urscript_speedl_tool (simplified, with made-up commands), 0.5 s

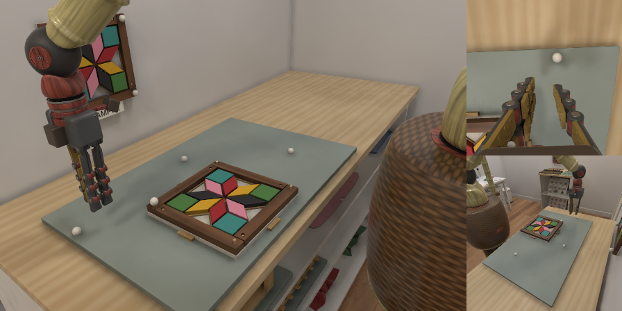R -293 379 577, 1 100 0, -80 0 59, 28. Base. Camera 477, -2 46 89, 100 4 0

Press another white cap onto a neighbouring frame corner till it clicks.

speedl(in_tool([0.070, 0.044, 0.063, 0.00, 0.00, 0.00]), a=5)
rq_move(201)
set_base([0.000, 0.000, 0.000])
